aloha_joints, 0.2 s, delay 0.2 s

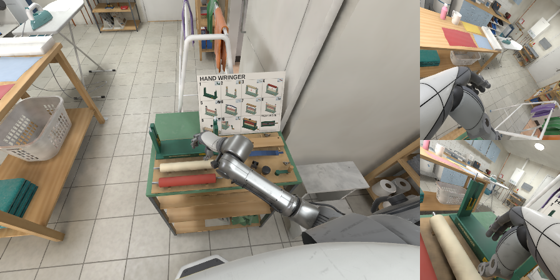R joints 6 24 -33 113 11 -50 26, 571 -115 99, 21 25 -95, 90 34 29, 53, tips 13 16 134, 25 85 136, 7 86 135, -12 86 131. L joints 65 82 -22 120 -108 80 -41, 591 239 644, 61 -69 -39, -58 -72 37, 104, tips 9 10 133, 25 -112 135, 6 -113 135, -11 -113 131. Torso joints 884. Base. Head -17 52. Camera 127 -21 756, 59 -18 -79, -29 -96 0
[1.126, 1.427, -0.385, 2.088, -1.880, 1.389, -0.708, 1.00, 0.009, 0.010, 0.133, 0.025, -0.112, 0.135, 0.006, -0.113, 0.135, -0.011, -0.113, 0.131, 0.110, 0.414, -0.584, 1.965, 0.195, -0.870, 0.453, 0.51, 0.013, 0.016, 0.134, 0.025, 0.085, 0.136, 0.007, 0.086, 0.135, -0.012, 0.086, 0.131, 0.884, 0.000, 0.000, 0.000, -0.299, 0.902]

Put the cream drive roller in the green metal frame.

[1.126, 1.427, -0.385, 2.088, -1.880, 1.388, -0.708, 1.00, 0.009, 0.010, 0.133, 0.025, -0.112, 0.135, 0.006, -0.113, 0.135, -0.011, -0.113, 0.131, 0.056, 0.247, -0.507, 1.935, 0.126, -0.943, 0.628, 0.51, 0.013, 0.017, 0.134, 0.025, 0.085, 0.136, 0.007, 0.086, 0.135, -0.012, 0.087, 0.131, 0.884, 0.000, 0.000, 0.000, -0.299, 0.902]
